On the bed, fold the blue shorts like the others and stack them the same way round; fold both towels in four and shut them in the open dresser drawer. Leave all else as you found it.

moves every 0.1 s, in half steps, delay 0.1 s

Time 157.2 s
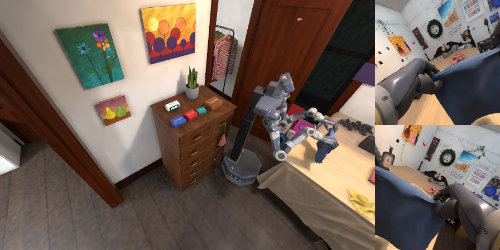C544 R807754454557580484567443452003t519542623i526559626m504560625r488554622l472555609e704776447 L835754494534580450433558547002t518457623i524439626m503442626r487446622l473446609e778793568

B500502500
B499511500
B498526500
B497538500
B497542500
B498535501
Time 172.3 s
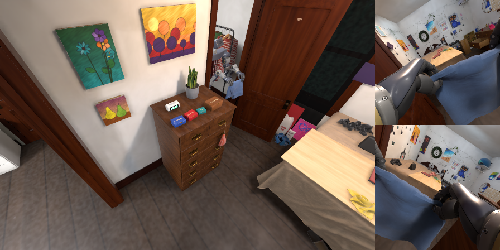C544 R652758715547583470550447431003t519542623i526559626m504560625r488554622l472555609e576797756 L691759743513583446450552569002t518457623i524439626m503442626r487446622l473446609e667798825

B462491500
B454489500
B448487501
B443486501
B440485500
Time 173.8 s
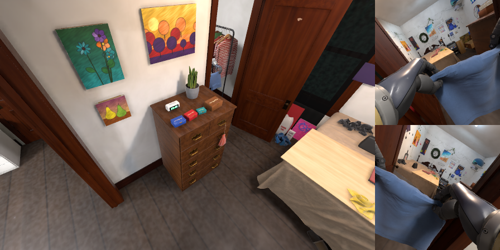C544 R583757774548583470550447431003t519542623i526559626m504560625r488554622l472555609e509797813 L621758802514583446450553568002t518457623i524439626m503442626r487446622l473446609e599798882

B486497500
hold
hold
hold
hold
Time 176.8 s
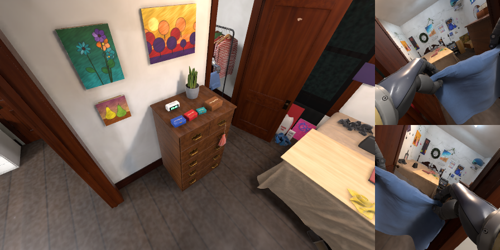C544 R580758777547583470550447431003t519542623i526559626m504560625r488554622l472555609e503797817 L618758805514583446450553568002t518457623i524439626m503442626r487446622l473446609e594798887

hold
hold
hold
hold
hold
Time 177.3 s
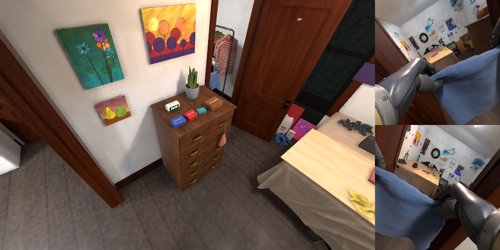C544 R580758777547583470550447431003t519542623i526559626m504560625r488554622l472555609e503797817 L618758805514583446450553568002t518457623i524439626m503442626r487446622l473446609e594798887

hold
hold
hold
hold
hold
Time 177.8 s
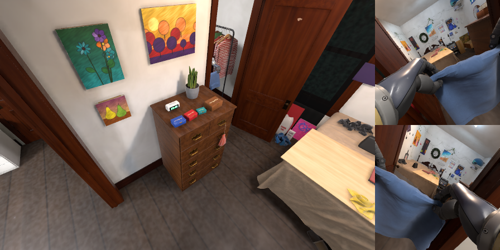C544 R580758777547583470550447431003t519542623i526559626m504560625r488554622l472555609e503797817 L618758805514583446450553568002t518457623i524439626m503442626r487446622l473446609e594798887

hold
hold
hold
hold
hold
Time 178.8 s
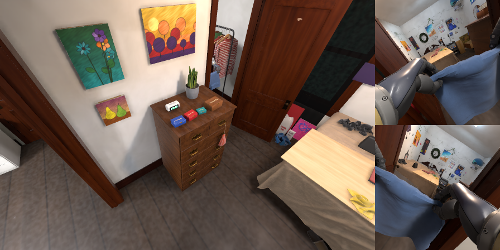C544 R580758777547583470550447431003t519542623i526559626m504560625r488554622l472555609e503797817 L618758805514583446450553568002t518457623i524439626m503442626r487446622l473446609e594798887

hold
hold
hold
hold
hold
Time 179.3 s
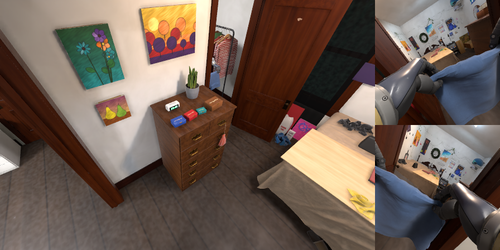C544 R580758777547583470550447431003t519542623i526559626m504560625r488554622l472555609e503797817 L618758805514583446450553568002t518457623i524439626m503442626r487446622l473446609e594798887

B496499496
B485496488
B472492477
B460488468
B451486460
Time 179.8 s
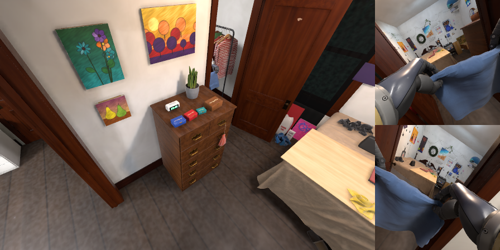C544 R564758781545583467545447428003t519542623i526559626m504560625r488554622l472555609e490797826 L604758806510583445454553572002t518457623i524439626m503442626r487446622l473446609e584798889

B444485455
B441484452
B442484453
B447486456
B453488461
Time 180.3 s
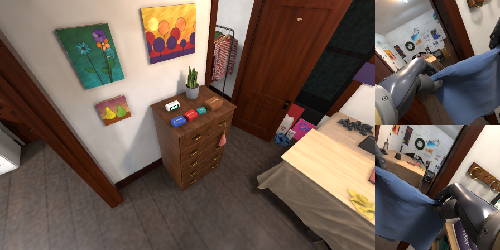C544 R522757796540583460533447422003t518542623i526559626m504560625r488554622l472555609e460797849 L566757814501583444467553578002t518457623i524439626m503442626r487446622l473446609e563798898

B462489468
B474492478
B487496489
B497499495
B502500493
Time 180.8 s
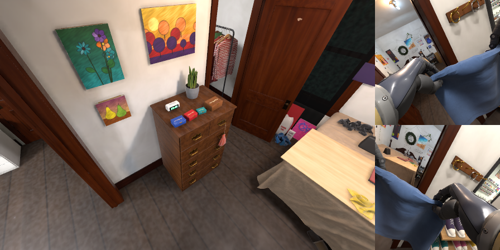C544 R501757806536583457526447420003t518542623i526559626m504560625r488554622l472555609e441797868 L546757821496583444474553580002t519457623i524439626m503442626r487446622l473446609e549798906

B504499485
L497498504 B504497476
B504496468
B505496460
B507495454
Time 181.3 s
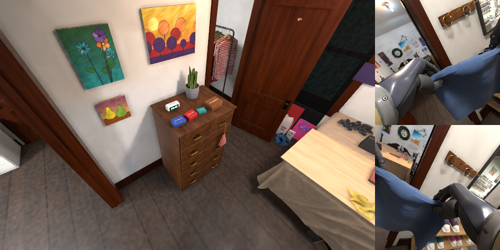C544 R488757802531583453518447417003t518542623i526559626m504560625r488554622l472555609e435797870 L534758812491583445482553583002t519457623i524439626m503442626r487446622l473446609e546798897

B508494448
B508494442
B509494436
B510493431
B510492428
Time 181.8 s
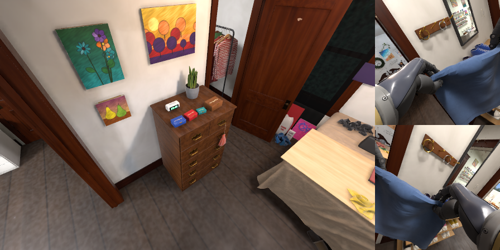C544 R456758799520583448498447415003t517542623i526559626m504560625r488554622l472555609e420797877 L504758798478583449502553585002t519457623i524439626m503442626r487446622l473446609e534798878

B510492425
B511492422
B512491420
Rr500498499 B512491419
B511491419
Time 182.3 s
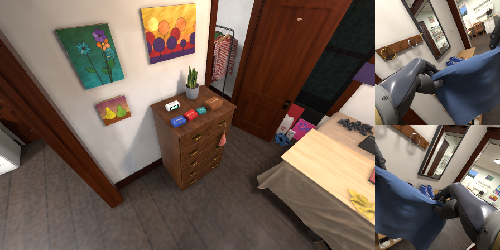C544 R415758807503583444473447420003t517542623i526558626m504560625r488555622l472555609e403797892 L460758791464583458527553580001t519457623i524439626m503442626r487446622l473446609e512798859

B511492419
B511492421
B511492423
B511492426
B510492430
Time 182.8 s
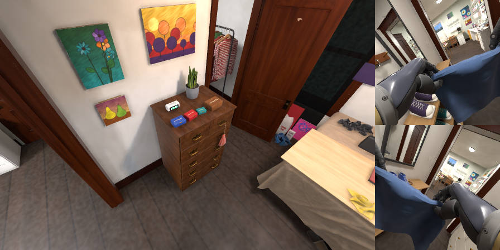C544 R378758826486583446450447432002t516542623i526558626m504560625r487555622l472555609e392797911 L416758798453583470550553569001t519457623i524439626m503442626r487446622l473446609e487798846

Ri493479491m501490496 Lm502511495 B509493434
B509494439
B508494445
Ri501476490 B507495452
B506496458
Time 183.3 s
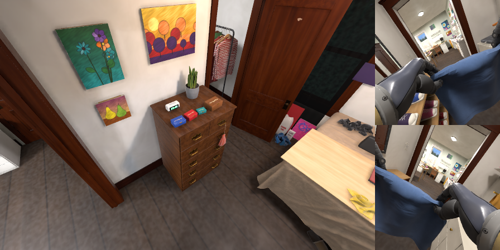C544 R356758846475583450437447443003t514542622i517561626m504559625r488554622l472555609e389797925 L388758811448583481563553557001t519457623i524439626m505442626r487446622l473446609e469798843

B505497465
B504497472
B503498480
B502499488
hold
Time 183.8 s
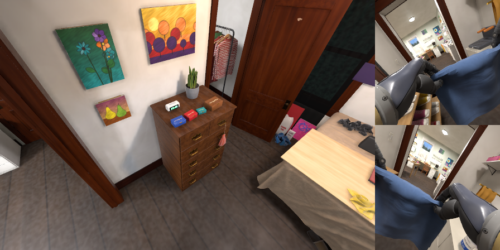C544 R347758858470583453431447451003t514542622i518561626m504559625r488554622l472555609e388797934 L374758819446583487569553549001t519457623i524439626m505442626r487447622l473446609e457798843

hold
hold
hold
hold
hold
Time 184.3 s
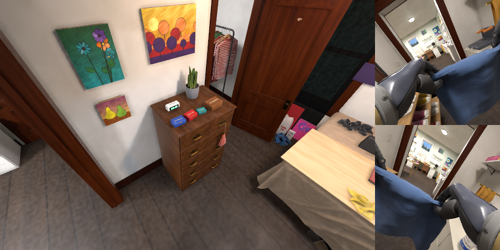C544 R347758858470583453431447451003t514542622i518561626m504559625r488554622l472555609e387797934 L374758819446583487569553549001t519457623i524439626m505442626r487447622l473446609e456798843

hold
hold
hold
hold
hold
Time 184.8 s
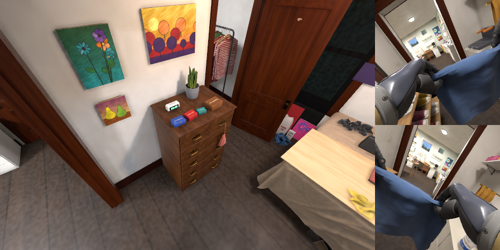C544 R347758858470583453431447451003t514542622i518561626m504559625r488554622l472555609e387797934 L374758819446583487569553549001t519457623i524439626m505442626r487447622l473446609e456798843

hold
hold
hold
hold
hold
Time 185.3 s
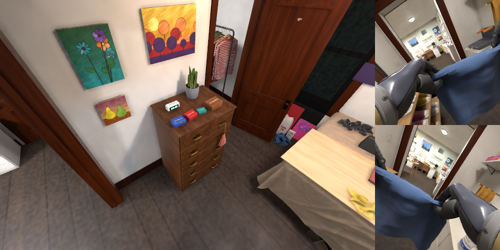C544 R347758858470583453431447451003t514542622i518561626m504559625r488554622l472555609e387797934 L374758819446583487569553549001t519457623i524439626m505442626r487447622l473446609e456798843

hold
hold
hold
B503500500
B507501500
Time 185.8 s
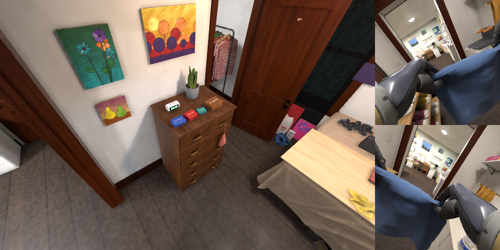C544 R347758858470583453431447451003t514542622i518561626m504559625r488554622l472555609e387797934 L374758819446583487569553549001t519457623i524439626m505442626r487447622l473446609e456798843

B511501500
B515501500
B520502500
B524503500
B527503500
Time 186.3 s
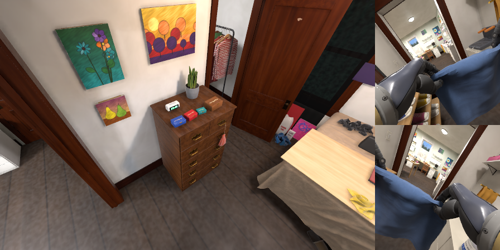C544 R339758852470583453431447451003t514542622i518561626m504559625r488554622l472555609e380797928 L367758813446583487569553549001t519457623i524439626m505442626r487447622l473446609e449798836

B531503500
B535503500
B538504501
B541504501
B544504500
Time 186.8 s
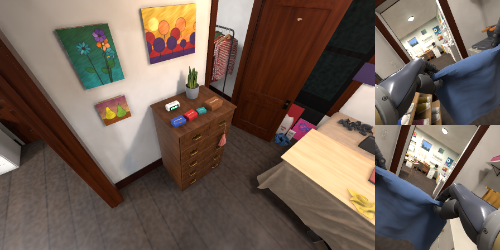C544 R324758839470583453431447451003t514542622i518561626m504559625r488554622l472555609e365797914 L352758800446583487569553549001t519457623i524439626m505442626r487447622l473446609e434798823

B547505500
B550505500
B553505500
B555505500
B557506501
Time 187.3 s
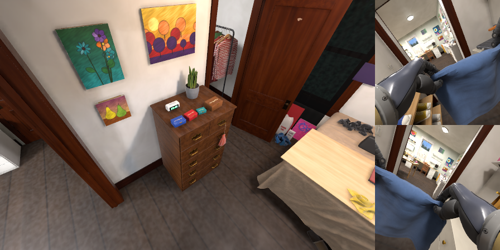C544 R303758820470583453431447451003t514542622i518561626m504559625r488554622l472555609e344797896 L331758781446583487569553549001t519457623i524439626m505442626r487447622l473446609e412798804

B558506501
B560506500
B561506500
B562506500
B563506501
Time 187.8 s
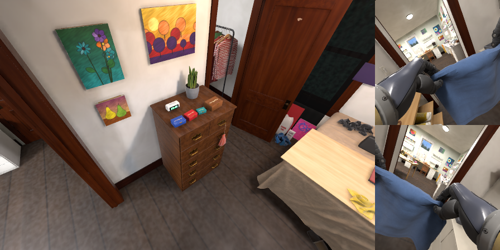C544 R278758797470583453431447451003t514542622i518561626m504559625r488554622l472555609e318797873 L305758759446583487569553550001t519457623i524439626m505442626r487447622l473446609e387798782

B563507501
B563507500
B563506500
B562506500
B561506500
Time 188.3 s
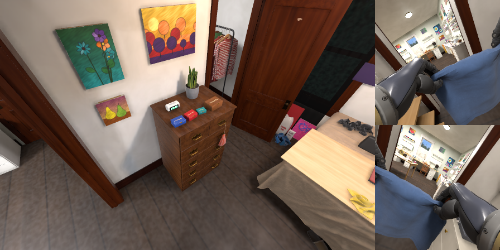C544 R252758774470583453431447451003t514542622i518561626m504559625r488554622l472555609e292797850 L279758735446583487569553550001t519457623i524439626m505442626r487447622l473446609e361798759

B561506500
B560506501
B558506501
B555506500
B553505500
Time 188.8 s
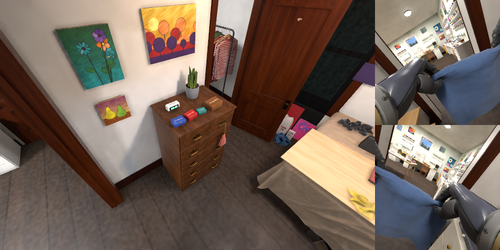C544 R227758751470583453431447450003t514542622i518561626m504559625r488554622l472555609e267797828 L255758713446583487569553550001t519457623i524439626m505442626r487447622l473446609e337798737

B551505500
B549505501
B546505501
B543504500
B540504500
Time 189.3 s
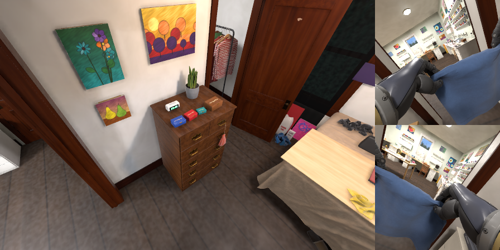C544 R207758734470583453431447450003t514542622i518561626m504559625r488554622l472555609e247797810 L235758695446583487569553550001t519457623i524439626m505442626r487447622l473446609e317798719

B537503500
B533503500
B529503500
B525503500
B521502500
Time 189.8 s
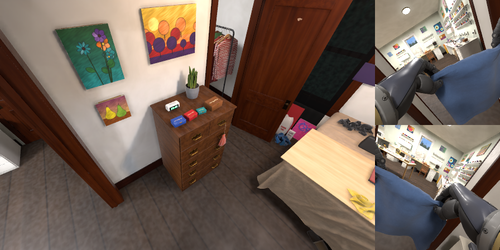C544 R194758722470583453431447450003t514542622i518561626m504559625r488554622l472555609e234797798 L221758683446583487569553550001t519457623i524439626m505442626r487447622l473446609e304798707

B518502500
B514501500
B509501500
B504500500
hold
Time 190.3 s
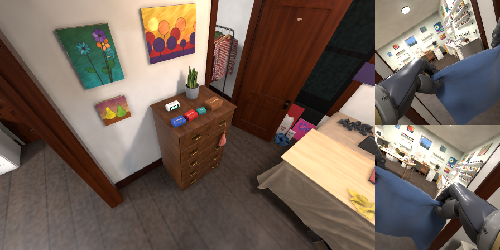C544 R189758717470583453431447450003t514542622i518561626m504559625r488554622l472555609e229797794 L216758679446583487569553550001t519457623i524439626m505442626r487447622l473446609e299798703

hold
hold
hold
hold
hold
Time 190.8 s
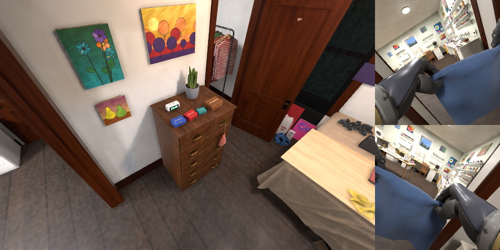C544 R189758718470583453431447450003t514542622i518561626m504559625r488554622l472555609e229797794 L217758679446583487569553550001t519457623i524439626m505442626r487447622l473446609e299798703

hold
hold
hold
hold
hold
